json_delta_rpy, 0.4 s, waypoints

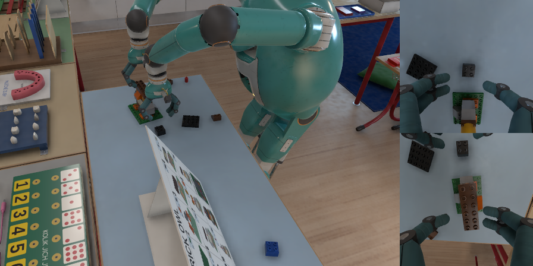R 501 -71 129, 0 1 -100, 99 12 0, 56, tips 0 -37 135, 12 36 136, -12 35 136. L 475 71 74, 0 0 -100, 99 15 0, 55, tips 0 37 135, 12 -35 136, -12 -36 136. Base. Camera 664 995 804, -26 -71 -65, -95 32 3

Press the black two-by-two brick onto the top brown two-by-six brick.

{"right": {"position": {"x": -54.1, "y": -66.1, "z": 10.0}, "rotation": {"roll": -0.4, "pitch": 0.1, "yaw": -20.3}, "thumb": {"thumb_x": 0.0, "thumb_y": 0.4, "thumb_z": -0.7}, "index": {"index_x": 0.0, "index_y": 0.9, "index_z": -0.4}, "middle": {"middle_x": 0.0, "middle_y": 0.5, "middle_z": -0.4}}, "left": {"position": {"x": 1.3, "y": -2.5, "z": -36.0}, "rotation": {"roll": -0.1, "pitch": -0.1, "yaw": 0.0}, "thumb": {"thumb_x": 0.0, "thumb_y": 0.5, "thumb_z": -0.6}, "index": {"index_x": 0.0, "index_y": -0.3, "index_z": 0.1}, "middle": {"middle_x": 0.0, "middle_y": 0.3, "middle_z": 0.1}}, "base": {"forward": 0.0, "left": 0.0, "turn_left": 0.1}}
